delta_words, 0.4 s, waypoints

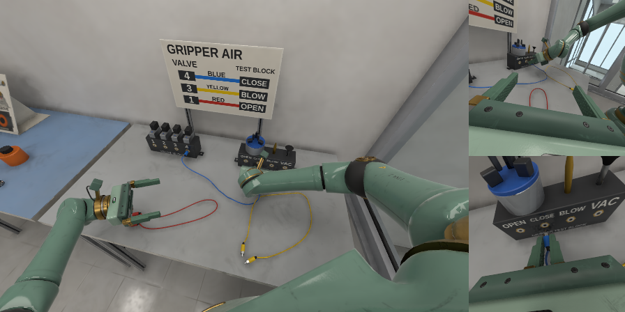R 94 600 493, 18 62 77, 97 0 -23, 12. L -241 504 305, 96 7 28, 28 0 -96, 110. Base. Camera 654, 0 72 69, 100 0 0

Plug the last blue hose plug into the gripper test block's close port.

R right 3 away 12 tipnear 1 close 11 L right 0
